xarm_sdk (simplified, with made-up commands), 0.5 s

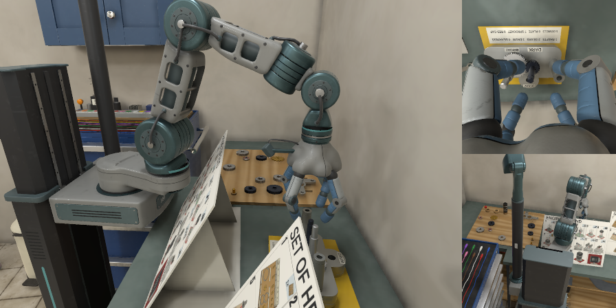R 564 -138 954, 1 0 -100, 71 70 0, 66, tips 0 -42 157, 42 0 157, 0 42 157, -42 0 157. Base. Camera 447 -700 1292, -10 93 -36, 99 11 0
arm.set_servo_cartesian([563.9, -138.4, 953.8, 179.7, 0.4, 134.5])
arm.set_gripper_position(348)
arm.move_thumb(0.0, -42.4, 156.8)
arm.move_index(42.0, 0.0, 157.2)
arm.move_middle(0.0, 42.2, 157.3)
arm.move_ring(-41.9, 0.0, 157.0)
base.move(0.0, 0.0, 0.0)

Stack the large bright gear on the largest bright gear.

arm.set_servo_cartesian([533.2, -32.0, 960.6, 179.9, 0.2, 134.5])
arm.set_gripper_position(355)
arm.move_thumb(0.0, -42.9, 156.7)
arm.move_index(43.1, 0.0, 157.1)
arm.move_middle(0.0, 43.4, 157.2)
arm.move_ring(-43.5, 0.0, 156.9)
